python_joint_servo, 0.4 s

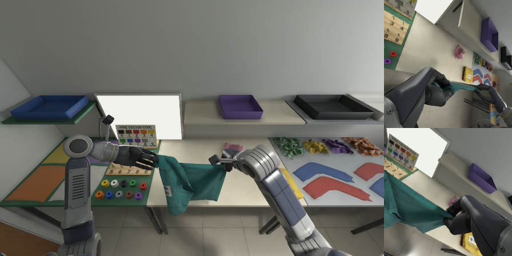R joints 39 35 -59 123 19 -103 37, 442 -130 1173, 0 9 -100, 100 0 0, 0, tips 17 47 121, 21 59 126, 4 55 124, -13 53 122, -28 54 109. L joints 41 31 -24 103 72 -107 72, 441 133 1241, -22 -95 -22, -71 0 71, 0, tips 15 -47 121, 21 -61 126, 4 -59 124, -12 -54 122, -28 -57 109. Torso joints 791. Base. Head 0 40. Camera 119 0 1663, 77 0 -64, 0 -100 0
right.servo_j([0.676, 0.610, -1.030, 2.146, 0.325, -1.791, 0.654])
right.gripper.move(0.000)
right.move_thumb(0.017, 0.047, 0.121)
right.move_index(0.021, 0.059, 0.126)
right.move_middle(0.004, 0.055, 0.124)
right.move_ring(-0.013, 0.053, 0.122)
right.move_little(-0.028, 0.054, 0.109)
left.servo_j([0.710, 0.546, -0.425, 1.804, 1.257, -1.866, 1.251])
left.gripper.move(0.000)
left.move_thumb(0.015, -0.047, 0.121)
left.move_index(0.021, -0.061, 0.126)
left.move_middle(0.004, -0.059, 0.124)
left.move_ring(-0.012, -0.054, 0.122)
left.move_little(-0.028, -0.057, 0.109)
torso.move(0.791)
base.move(0.000, 0.000, 0.000)
head.move(0.002, 0.697)

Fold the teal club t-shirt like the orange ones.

right.servo_j([0.714, 0.564, -1.037, 2.152, 0.326, -1.754, 0.631])
right.move_thumb(0.019, 0.064, 0.113)
right.move_index(0.020, 0.042, 0.119)
right.move_middle(0.004, 0.052, 0.122)
left.servo_j([0.715, 0.545, -0.447, 1.826, 1.213, -1.850, 1.122])
left.move_thumb(0.018, -0.064, 0.112)
left.move_index(0.020, -0.043, 0.120)
left.move_middle(0.004, -0.054, 0.122)
left.move_ring(-0.012, -0.055, 0.122)
